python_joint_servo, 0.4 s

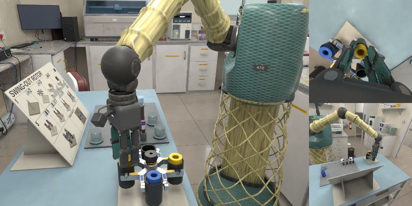R joints 121 3 -2 62 1 -59 28, 964 -275 133, 0 0 -100, -53 -85 0, 31. Torso joints 680. Camera 1387 5 475, -84 -40 -37, -43 90 1
arm.servo_j([2.106, 0.048, -0.038, 1.077, 0.013, -1.033, 0.496])
arm.gripper.move(0.031)
torso.move(0.680)

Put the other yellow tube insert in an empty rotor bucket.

arm.servo_j([2.097, 0.048, -0.038, 1.075, 0.013, -1.025, 0.495])
arm.gripper.move(0.000)
